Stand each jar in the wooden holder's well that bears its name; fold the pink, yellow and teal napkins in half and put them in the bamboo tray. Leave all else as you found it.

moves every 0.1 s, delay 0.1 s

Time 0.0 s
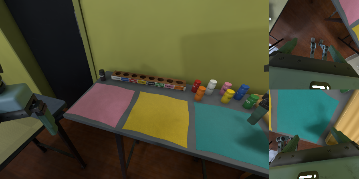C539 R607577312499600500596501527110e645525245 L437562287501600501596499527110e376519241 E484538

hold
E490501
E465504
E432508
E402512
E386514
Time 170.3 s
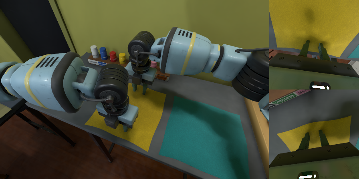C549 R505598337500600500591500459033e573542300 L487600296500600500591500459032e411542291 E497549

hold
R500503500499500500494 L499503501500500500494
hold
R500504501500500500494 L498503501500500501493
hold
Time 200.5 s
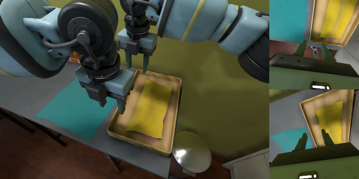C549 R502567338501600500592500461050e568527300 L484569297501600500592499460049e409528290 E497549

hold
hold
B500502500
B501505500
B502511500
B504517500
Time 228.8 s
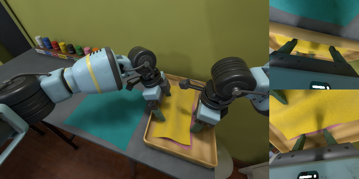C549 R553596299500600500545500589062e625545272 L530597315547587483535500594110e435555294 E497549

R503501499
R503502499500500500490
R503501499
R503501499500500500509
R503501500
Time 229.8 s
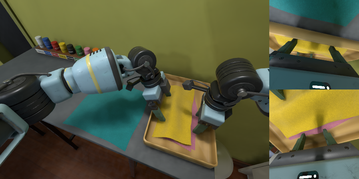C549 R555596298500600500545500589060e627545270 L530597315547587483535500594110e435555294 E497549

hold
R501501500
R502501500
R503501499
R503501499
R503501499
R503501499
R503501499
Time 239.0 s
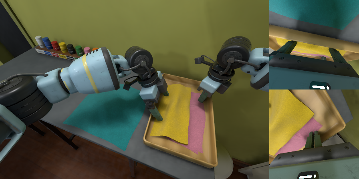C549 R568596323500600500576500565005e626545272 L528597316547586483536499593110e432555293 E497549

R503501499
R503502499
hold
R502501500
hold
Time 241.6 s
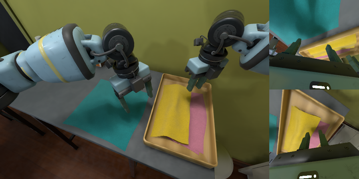C549 R555581327500600500595500531030e616540282 L502584311526596487583485554086e417544293 E497549

R485499503500508500500 L482499495505512502496
R483499503500508500500e488496509 L482500495504512502500
R481500503500509500505 L482501494503512503495
R479501504500509500500 L483501493503513503500
R478501504500509500500 L483501493503514503496
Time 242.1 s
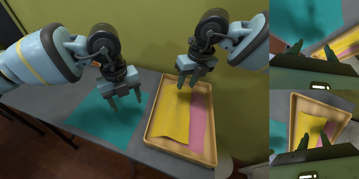C549 R546581328500600500599500516038e610539286 L493584308519598490594485532073e410542291 E497549

R477501503500510500500 L483502493503514503500
R477501503500510500504 L483502493503514503496
R477501504500510500500 L483502493503514503500e490494496
R477501504501510500503 L483502493503514504496
R477501504501510500500 L483501493503514504500
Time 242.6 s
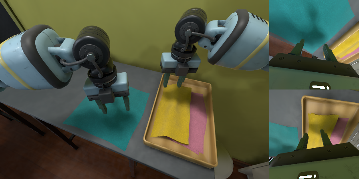C549 R534581330501600499600499498042e600539292 L483584304512599492599489505065e404541288 E497549

R478501504500509500500 L483501493503514503496
R477501504500509500500 L483502493503513503500
R476501504500510500503 L483502493503513503497
R474502504500509501500 L485502494502512503500
R472503504500508501500 L486503495502510502500
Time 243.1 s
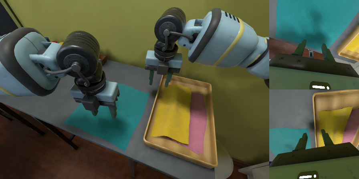C549 R522582332501600500598499479048e589539297 L474585300504600496598495479054e398540286 E497549

R468505504500507500500 L489504496502508502500
R464506505500507500500 L491505496501507502497
R460507505501506500500 L493506497500505501500
R459508505501505500500 L494507498500504500500
R460509505500504500500 L495507499500503500500
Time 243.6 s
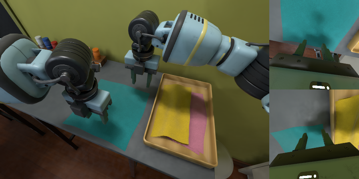C549 R504584335500600500594500466048e572540300 L469587298500600499594499465051e394540283 E497549

R465510505500504500500 L497508499500503501500
R473512503 L498510499
R480514502501502500500 L498513499500502500500
R488515502 L499514499
R493516501500501500500 L499514499
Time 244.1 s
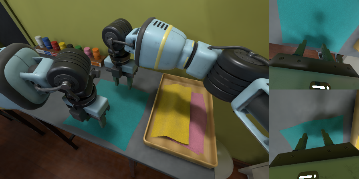C549 R487590337501600500592499461048e554542300 L467592297500600499592500460051e392543282 E497549

R497514501 L500512500
R498511501 L500509501
R499506500 L500505500
hold
L500500500
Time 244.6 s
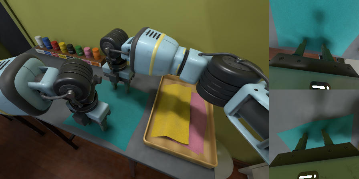C549 R485597338501600500591499460048e551545300 L467598297500600499592500460051e392546282 E497549

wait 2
R500501500
R500502500 L500502500
R500503500 L500503500
R500503500 L500503500
R500504500 L500503500
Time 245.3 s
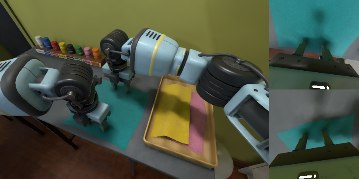C549 R485597338501600500592499460048e552545300 L467599297500600499592500460051e392547281 E497549

R500504500500500500500 L500503500
L500504500500500500497
hold
hold
L499503501
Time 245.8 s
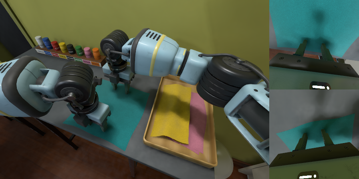C549 R485597338500600500592500460048e552546300 L467599297500600499592500460049e392547282 E497549

R500503500
hold
R500503500500500500495 L499503500500500501494
R500504500
L499502501
L499503501
R500503500
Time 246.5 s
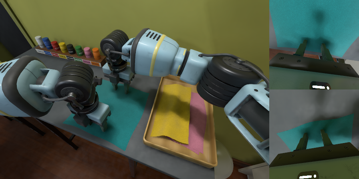C549 R485597338500600501592500460044e552546300 L467599297500600499591500460048e392547282 E497549

hold
hold
R500504500
R500504500499500500493 L499503500500500500494
hold
hold
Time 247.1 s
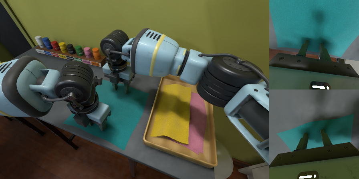C549 R485597338500600500592500460038e552546300 L467599297500600499591500459038e392547282 E497549

hold
R500503500500500500494 L499503500500500501494
hold
R500504500
hold
R500504500500500500494 L499503501499500500494
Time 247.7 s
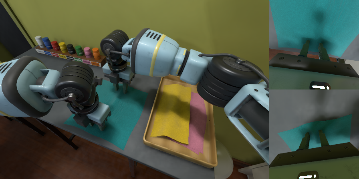C549 R485597338500600500592500460032e552546300 L467599297500600500591500459032e392547282 E497549

hold
R500503501 L498503501500499501500
hold
R500504501499500500494 L499503500500500501495
hold
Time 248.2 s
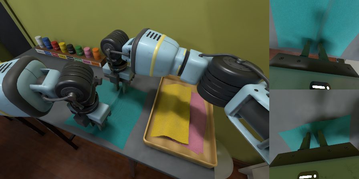C549 R485597338500600500592500460026e552546300 L467599297500600499592500460026e392547282 E497549

hold
R500504500
R500504500500500500494 L498503501500500500494
hold
hold
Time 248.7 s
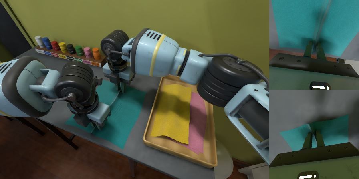C549 R485597338500600500592500460016e552546300 L467599297500600499591500460016e392547282 E497549

hold
R500503501500500500494 L499503500500500501494
hold
R500504500
hold
R500503501500500500495 L499503500499500500495
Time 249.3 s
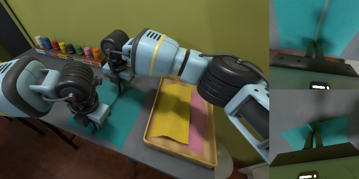C549 R485597338500600500592500460010e552546300 L467599297500600500591500460010e392547282 E497549

R500504501500500499495 L499503500499500500495
hold
hold
R500503500 L499504501
hold
R500504501 L499503501
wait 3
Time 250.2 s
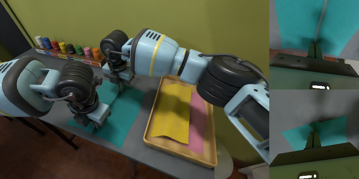C549 R485597338501600501592500460002e552546300 L467599297500600499591500459002e392547282 E497549

hold
hold
hold
hold
hold
hold
hold
hold
hold
hold
hold
hold
R500503500
hold
R500504501
hold
hold
hold
hold
hold
hold
hold
hold
hold
hold
hold
hold
hold
R500503500
hold
R500504501
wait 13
R500498500499501500500 L499498501
R500492500 L499492501
R499485500500500501500 L500485501501500500500
R499481499500500501500 L500481500
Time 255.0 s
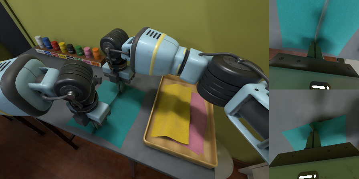C549 R485596338501600500591499459002e552545300 L467598297500600499591500460002e392546281 E497549

R500480500 L500480500
R500480500 L500481501
R500481500 L500481500
R500480500 L500480500
R500481500 L500481500
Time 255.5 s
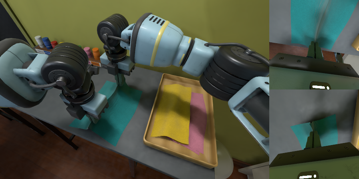C549 R485585337500600500591500459002e552539300 L467587297500600500591500460002e392541282 E497549

R500481500 L501481500
R500481500 L500481500
R500481500 L500482500500500501500
R500481502 L501482502e504486502
R501484504 L503483503500499500500e503481501
